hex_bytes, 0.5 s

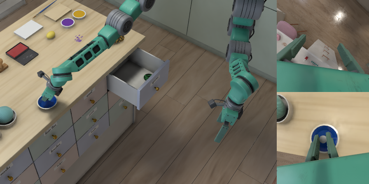R -421 1455 1196, -48 87 14, 29 0 96, 20. L 349 1261 887, -21 97 -12, 24 17 96, 104. Base. Camera 1694, 2 76 65, 100 -2 0

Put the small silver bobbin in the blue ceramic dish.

75F80791B800800800E13800800800800800800000800800800
